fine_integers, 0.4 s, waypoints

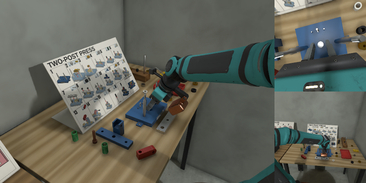R 353 -316 45, 46 -13 -88, -27 -96 0, 36. Camera 245 383 530, 20 -84 -51, -97 -24 1
35291,-31580,4484,29544,-4134,7432,3620

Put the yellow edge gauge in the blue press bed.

35864,-31598,12197,30757,937,6811,4820
